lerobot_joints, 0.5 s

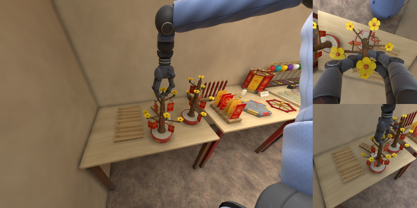R joints 135 36 -119 117 -74 31 64, 657 -177 393, 0 0 -100, -22 98 0, 13, tips 0 -19 176, 15 17 177, -15 17 177. Torso joints 557. Base. Head -12 37. Camera 140 -24 727, 78 -16 -60, -21 -98 0
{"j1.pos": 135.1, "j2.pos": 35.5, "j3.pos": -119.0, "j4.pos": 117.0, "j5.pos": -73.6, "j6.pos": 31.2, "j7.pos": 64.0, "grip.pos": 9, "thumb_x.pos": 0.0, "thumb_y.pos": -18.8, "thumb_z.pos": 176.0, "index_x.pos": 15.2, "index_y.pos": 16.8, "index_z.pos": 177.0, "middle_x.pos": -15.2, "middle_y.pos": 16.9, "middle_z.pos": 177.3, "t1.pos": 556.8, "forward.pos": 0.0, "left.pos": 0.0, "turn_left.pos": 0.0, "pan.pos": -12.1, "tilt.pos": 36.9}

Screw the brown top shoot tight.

{"j1.pos": 136.3, "j2.pos": 34.9, "j3.pos": -120.7, "j4.pos": 117.2, "j5.pos": -72.0, "j6.pos": 31.6, "j7.pos": 96.5, "grip.pos": 0, "thumb_x.pos": 0.0, "thumb_y.pos": -2.5, "thumb_z.pos": 168.9, "index_x.pos": 15.2, "index_y.pos": 6.0, "index_z.pos": 172.7, "middle_x.pos": -15.2, "middle_y.pos": 5.3, "middle_z.pos": 173.0, "t1.pos": 555.7, "forward.pos": 0.0, "left.pos": 0.1, "turn_left.pos": 0.0, "pan.pos": -12.0, "tilt.pos": 37.0}
